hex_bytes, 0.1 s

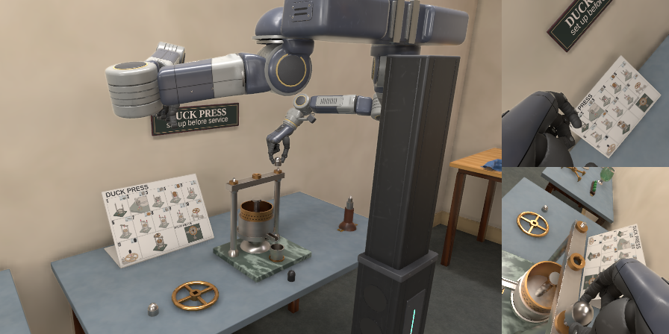R 110 383 1403, 0 100 0, -90 0 -43, 13, tips 16 28 124, 16 67 125, 6 45 63, -10 43 56, -22 42 51. L -232 213 1118, 0 100 0, 35 0 -93, 29, tips 16 -17 107, 16 -77 108, 6 -44 74, -9 -40 66, -21 -39 60. Base. Camera 740, 1 28 96, 100 -2 0

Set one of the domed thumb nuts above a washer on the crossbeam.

8027FA80D7F67F77FFFFF800800800800800800800800800800800800800800800800800800800800800B35800800800800800800800800800800800800800800800800800800
